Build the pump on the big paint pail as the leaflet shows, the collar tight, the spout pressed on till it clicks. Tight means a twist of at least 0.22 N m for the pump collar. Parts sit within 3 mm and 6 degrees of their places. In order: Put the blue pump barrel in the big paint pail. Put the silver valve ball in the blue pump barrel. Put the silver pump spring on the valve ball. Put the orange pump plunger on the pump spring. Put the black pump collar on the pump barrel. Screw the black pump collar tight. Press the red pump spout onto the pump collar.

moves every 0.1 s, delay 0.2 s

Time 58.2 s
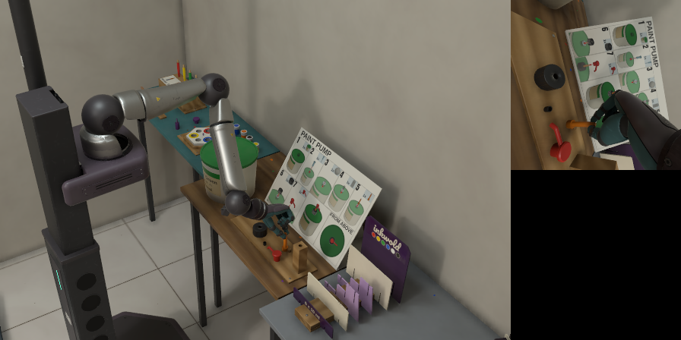C535 R520841643549585481549492587000t515535625i516555626m506543574r490540566l479539559e465734684

R499499499i502490496m500500497r500500497l501500497
R499494499t502510497m500500497r500500497
R499487500t501510497m500500497r500500497l501500498
R496476506500499500500m500500497r500500497l500500498
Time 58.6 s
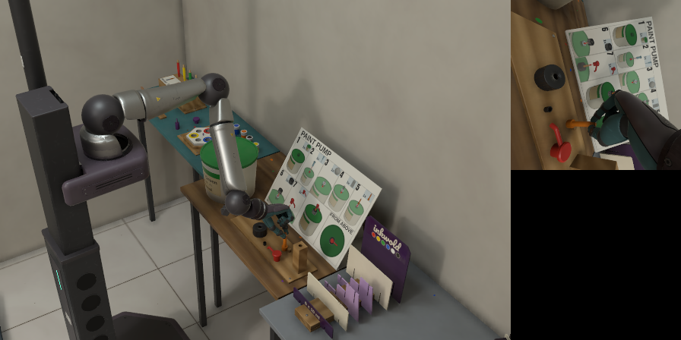C535 R520841643549585481549492587000t515536624i516554625m506543572r490540563l479539557e465734684

R491467515500497500500
R483460527500493500500m500500497r500500497l500500498e481468525
R476457538500489500500
R472457546500485500500t502510497m500500497r500501498l500501498
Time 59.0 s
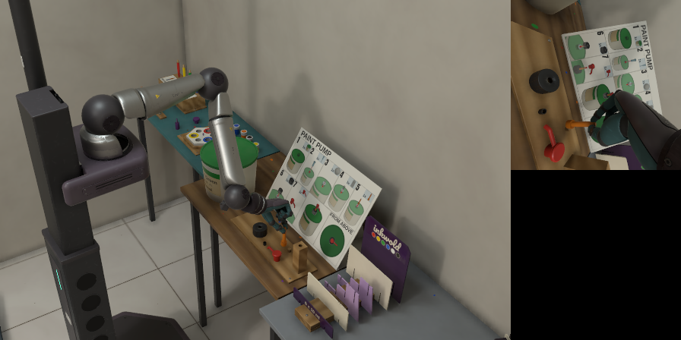C535 R519835645549585481548492587000t515536624i517554625m506544568r490540560l479539555e463728686

R469459550500483500500
R468461552500482500500m500500497r500501499l500501499e464464528
R468462553501482500500e462465526
R467464554501482500500m500501498r499501499l500501499e459466524
